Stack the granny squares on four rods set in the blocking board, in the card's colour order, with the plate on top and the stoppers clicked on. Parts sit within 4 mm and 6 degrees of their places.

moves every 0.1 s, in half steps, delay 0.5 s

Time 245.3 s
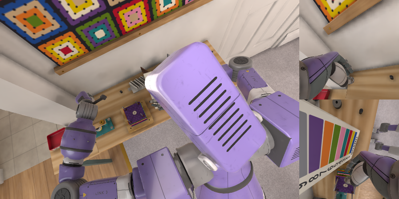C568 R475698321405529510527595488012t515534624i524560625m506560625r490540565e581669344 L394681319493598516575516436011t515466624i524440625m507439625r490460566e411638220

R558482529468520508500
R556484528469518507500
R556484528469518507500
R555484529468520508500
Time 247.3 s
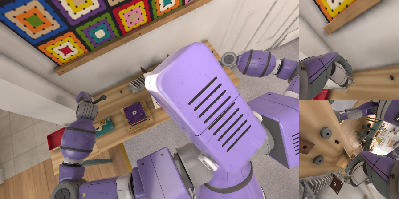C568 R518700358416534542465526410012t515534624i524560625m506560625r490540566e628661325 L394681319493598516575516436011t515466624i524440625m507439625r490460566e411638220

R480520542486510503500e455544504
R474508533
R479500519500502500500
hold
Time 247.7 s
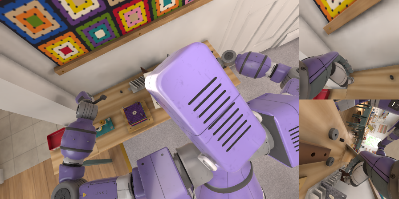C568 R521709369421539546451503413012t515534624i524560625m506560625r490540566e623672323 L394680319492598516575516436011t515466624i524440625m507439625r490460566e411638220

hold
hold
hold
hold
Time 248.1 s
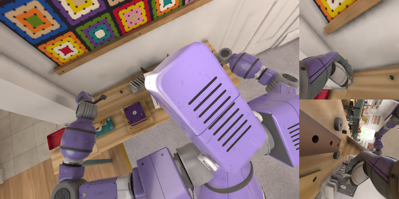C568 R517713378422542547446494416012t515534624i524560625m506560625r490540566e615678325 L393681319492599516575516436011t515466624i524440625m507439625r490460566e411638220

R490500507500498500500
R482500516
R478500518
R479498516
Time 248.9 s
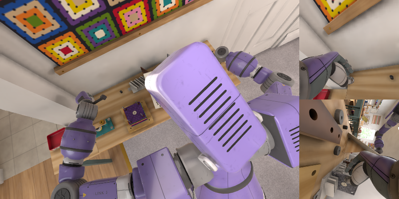C568 R514713381422542546447494416012t515534624i524560625m506560625r490540566e611679327 L393681319492599516575516436011t515466624i524440625m507439625r490460566e411638220

Rt500503500i499497500m500497500
Rt500505500i499495500m500495500
Ri500495500m500495500
Rt500505500i500495500m500495500
Rt500502499i500498499m500499499
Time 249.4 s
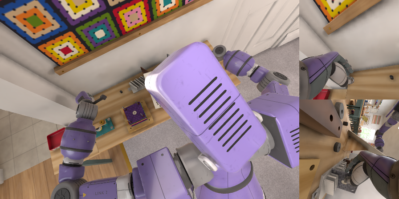C568 R512713382422542547447494416012t515534624i524560625m506560625r490540566e610679328 L394681319493598516575516436011t515466624i524440625m507439625r490460566e411638220

Rt501508497i499496498m500497498r500500499
Rt501513495i498494497m500495496r500500497
Rt501514495i498493497m500493497
R500496500r500500497
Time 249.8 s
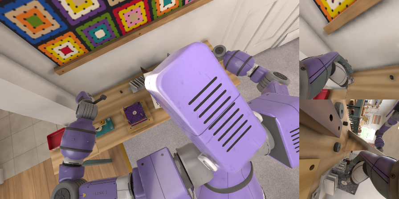C568 R512713382422542547447494416004t515537625i524556626m506555626r490540566e610679328 L394681319493598516575516436011t515466624i524440625m507439625r490460566e411638220

R500482500r500500497
R500462500
R500434500i499493498r500500497
R500410497503498500500e523460516
R495402487513492498500r500501497e523454519
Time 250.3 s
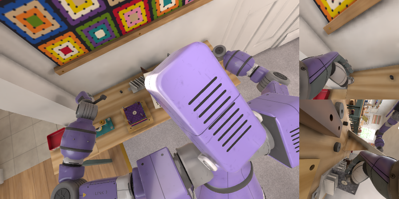C568 R512713382422542547447494416003t515538624i523556625m506555625r490540563e610679328 L394681319493599516575516436011t515466624i524440625m507439625r490460566e411638220

R491398478524486498500e520456516
R488408469530482498500e513462515
R486412468532482498500t502514495r500501498
R485422467532482495500
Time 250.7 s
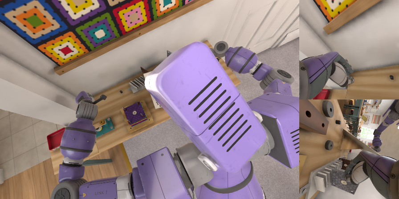C568 R512700382422542547447495415003t515538624i524556625m506555625r490540559e613674330 L394681319493599516575516436011t515466624i524440625m507439625r490460566e411638220

R485420467534482496500
R483422465534480496500
R482428464532482498500
R476434456534482496500e488470519
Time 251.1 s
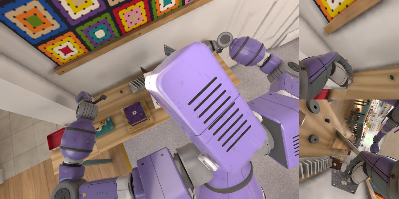C568 R510680376418534545457514411003t515538624i524556625m506555625r490542557e617665333 L394681319493599516575516436011t515466624i524440625m507439625r490460566e411638220

R470446450534482496500e484472520
R464462447532484498500
R463480452528486499500
R469488460523488499500
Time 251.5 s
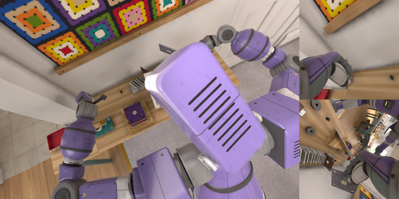C568 R506663368413526542469537412002t515538624i524556625m506555625r490542556e615660337 L394681319492598516575516436011t515466624i524440625m507439625r490460566e411638220

R475494465520490499500
R469496460523490499500
R462496450527488498500
R454502441531486496500
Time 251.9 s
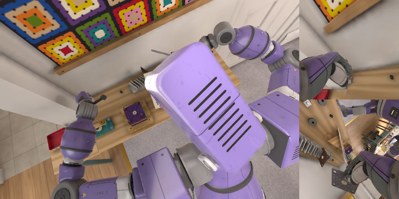C568 R499654357409519537480558421002t515538624i524556625m506555625r490542556e611656341 L393681319493599515575516436011t515466624i524440625m507439625r490460566e411638220

R450506434535484497500
R450516431535484497500
R447528431535484497500
R446542435534484496500
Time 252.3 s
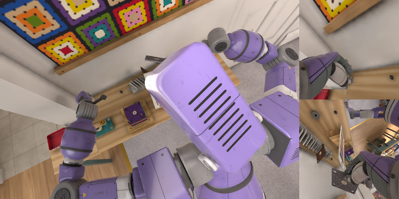C568 R492653348406514532487571431002t515538624i524556625m506555625r490542556e605656343 L394681319492599516575516436011t515466624i524440625m507439625r490460566e411638220

R441552440532484495500
R439562445534482496500
R438566450534482496500
R439570451534484493500
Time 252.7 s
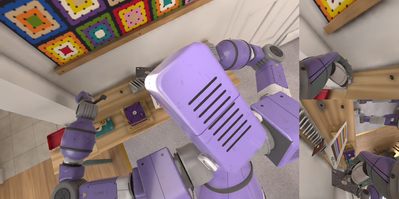C568 R481656334403508524495587451002t515538624i524556625m506555625r490542556e592657347 L394681319492599515575516436011t515466624i524440625m507439625r490460566e411638220

R439574454534484493500
R443576458531486496500
R452574463525488496500
R470564477516492498500
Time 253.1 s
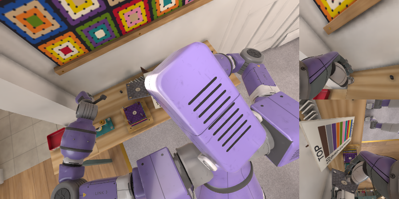C568 R466671320401507512504597477002t515538624i524556625m506555625r490542556e577663347 L394681319492599515575516436011t515466624i524440625m507439625r490460566e411638220

R487552491507496498500
R499528499
hold
hold
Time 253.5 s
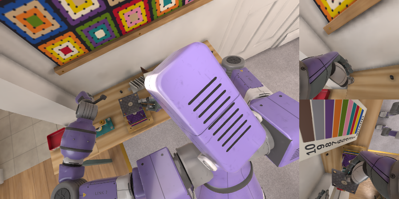C568 R456684312400508504508600497002t515538624i524556625m506555625r490542556e563669343 L393681319492599515575516436011t515466624i524440625m507439625r490460566e411638220

hold
R501500501
hold
hold
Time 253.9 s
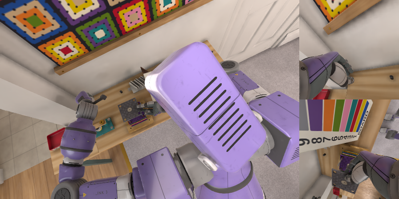C568 R454691310400509503509600500002t515538624i524556625m506555625r490542556e562672341 L394681319493598516575516436011t515466624i524440625m507439625r490460566e411638220

hold
R501514501504500498500
R503528503506500497500
R503530503504502498500
R501526501503502497500
R500524500504500496500
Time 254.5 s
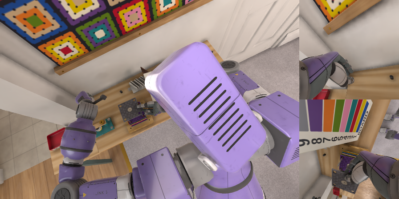C568 R454691311400509503509600500002t515538624i524556625m506555625r490542556e562672341 L394681319493599516575516436011t515466624i524440625m507439625r490460566e411638220

R500520500504500493500
R500514500505500486500
R499510499509500478500
R499508499509500476500
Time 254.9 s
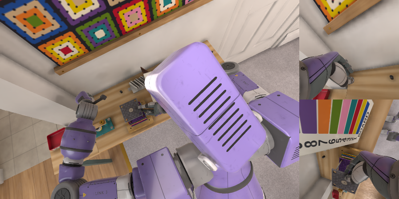C568 R455697311401510504510599503002t515538624i524556625m506555625r490542556e562674340 L394681319493599516575516436011t515466624i524440625m507439625r490460566e411638220

R497506500509500478500
R500502500507500484500
R500502500504500490500
hold
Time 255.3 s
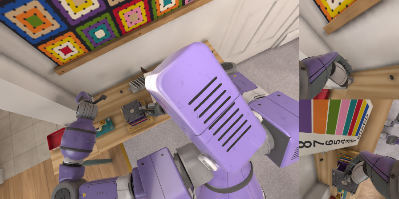C568 R455701311402520505520598508002t515538624i524556625m506555625r490542556e558672341 L394681319492598516575516436011t515466624i524440625m507439625r490460566e411638220

hold
hold
hold
hold
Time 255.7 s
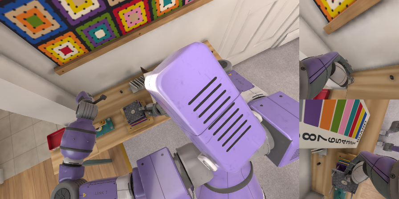C568 R455702311405531506532594512002t515538624i524556625m506555625r490542556e553668341 L394681319492599516575516436011t515466624i524440625m507439625r490460566e411638220

Rt501507498i499497499m500497498
Rt499500500i500499500m500499500
Rt500499500i500501500m500501500
Rt500499500i500502500m500502500
Rt500499500i500503500m500503500
Rt500498500i500503500m500503500
hold
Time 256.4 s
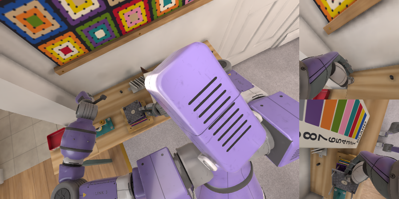C568 R454702311405532506532594512005t515537624i524556626m507556626r490542556e552668341 L394681319493599516575516436011t515466624i524440625m507439625r490460566e411638220

Rm500502500r500500501
Ri500501500r500499505
Rr500498506
Rr500499505
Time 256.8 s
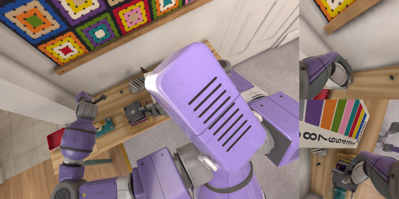C568 R454702311405532506532594512009t515535624i524559626m507559626r490542556e553668341 L394681319493599516575516436011t515466624i524440625m507439625r490460566e411638220

hold
Rr500500501
hold
Rm499501500
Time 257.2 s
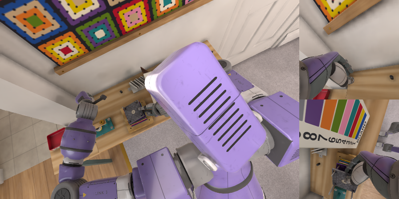C568 R454702311405532506532594512011t515534624i524560626m507560625r490541560e553668341 L394681319493598516575516436011t515466624i524440625m507439625r490460566e411638220

R506500503 L504500504500504500500
R517498508 L513502509500510500500
R523498511 L526502519500518500500
R520500508m501500500 L538504530500524500500
R517498505 L546506535500530503500
R519496506 L552506541500536503500e497502524
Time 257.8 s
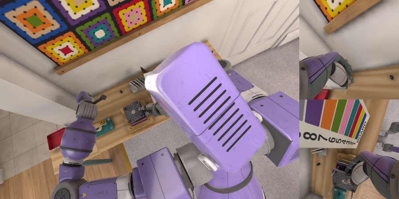C568 R455702311405532506532594512012t515534624i524560626m506560625r490541562e553668341 L394681319493599516575516435011t515466624i524440625m507439625r490460566e411638220

R525484499r500500501 L558506543499538501500
R536468485r500500502 L559506545499538501500
R542456479497504500500r500500503 L559508545500538500500
R542452484493510502500t500499500 L555506543500538500500
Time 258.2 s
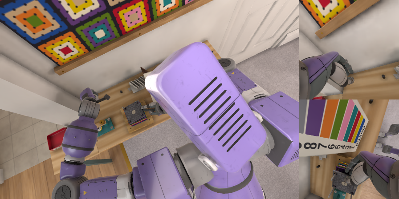C568 R459702313405532506532594512012t515534624i524561626m506561625r490541562e557668343 L401682325495598516563516424011t515466624i524440625m507439625r490460566e411639223

R538456500487516505500 L555506543500538503500
R536460517480522506500 L559506545500538503500
R533464529476528505500e538504503 L559506545499538501500
R529468533475530506500 L557506545500538500500
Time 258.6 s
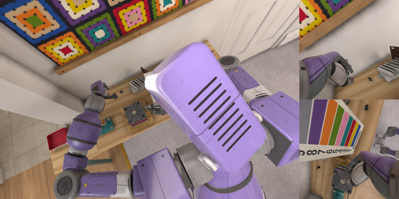C568 R466696311405531506532594511012t515534624i524561626m507561625r490540564e561666344 L414683334498599517539516409011t515466624i524440625m507439625r490460566e410641230

R527470536475530506500 L557506545500538500500
R528470537475530506500 L558508543500538503500e507504554
R528470540475528509500 L559506545500540503500
R530470541473528511500 L559506545499540501500
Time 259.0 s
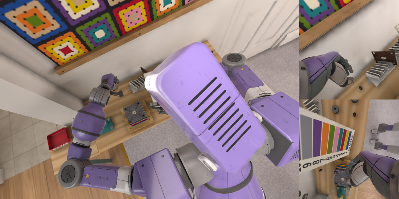C568 R474687314406530517529595494013t515533624i524561626m507561625r490541565e568665346 L426684344501599516512516402011t515466624i524440625m507439625r490460566e410643239

R531470543473526511500 L557508545499538501500
R530472544473526511500 L557508545501536501500
R533472544472526512500 L558508546501538501500
R535472544474526514500 L558510543500538503500
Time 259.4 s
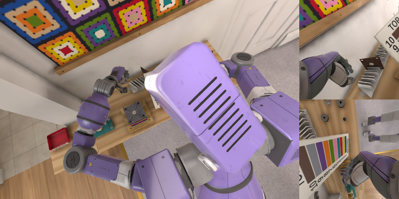C568 R481681322410529532520594471013t515533624i524561626m507561625r490541565e576665346 L439686353504599515483516403011t515466624i524440625m507439625r490460566e412645251

R537472543475526515500 L555516541500536503500
R535472541476526514500 L548526537499532501500
R538472541475526515500 L536536529500524500500
R540472540475526515500 L517540514500512500500e516514521
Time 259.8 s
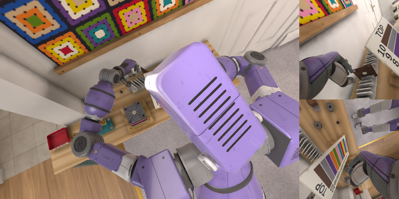C568 R487674332415530543505586450013t515533624i524561626m507561625r490541565e588664346 L451687363508599513457515411011t515466624i524440625m507439625r490460566e417648265

R539474537478528515500 L504534504
R535474536478530515500
R532480539479530516500 L499504499
R528486540481530515500
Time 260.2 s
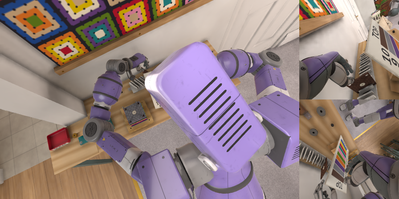C568 R496668341421530553485575436013t515533624i524561626m507561625r490541565e600662343 L461692370509599510437514423011t515466624i524440625m507439625r490460566e424652277

R524490542481530515500
R518492542484532515500
R514498543484532515500
R508502541482532516500
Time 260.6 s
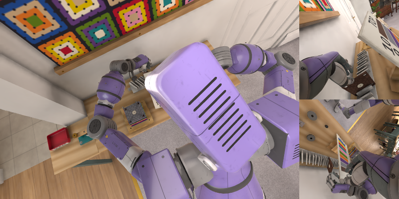C568 R504663350430532564463561430013t515533624i524561626m507561625r490541565e610661339 L462697371509599510436514424011t515466624i524440625m507439625r490460566e425653277

R508504535481532515500
R508508529482532513500
R511512527482532513500
R514516524482532513500
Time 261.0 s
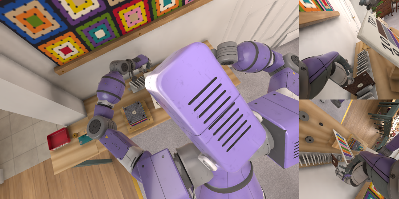C568 R508662359443534574442546433013t515533624i524561626m507561625r490541565e615661336 L462697371509599510436514424011t515466624i524440625m507439625r490460566e425653277

R516518521481532515500
R516518518479532513500
R518520516481532512500
R518520516482532513500
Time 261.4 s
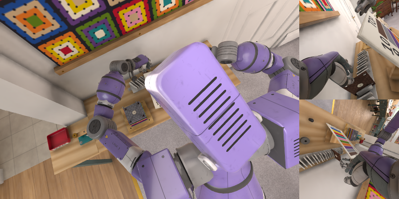C568 R511664366457540581423531444013t515533624i524561626m507561625r490541565e615664335 L462697371509599510436514424011t515466624i524440625m507439625r490460566e425653277

R515522516482532513500
R515522516481532512500
R516520518481532512500
R516520515479532513500
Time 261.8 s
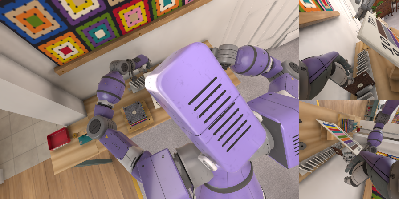C568 R515668370472549583409515461013t515533624i524561626m507561625r490541565e616668332 L462697371509599510436514424011t515466624i524440625m507439625r490460566e425653277

R516520518479532513500
R516522518481530512500
R516522518482532513500
R515520516482532513500
